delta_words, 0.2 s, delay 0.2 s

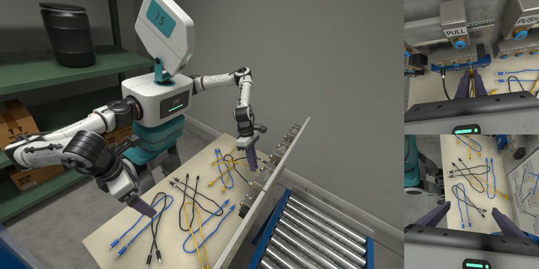R -118 515 348, 32 92 24, 60 0 -80, 128. L 326 594 598, 39 87 -31, -61 0 -79, 13. Base. Camera 764, 8 59 80, 99 -14 0

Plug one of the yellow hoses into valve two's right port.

R right 0 L right 10 near 8 tipaway 0 close 13 B500500500
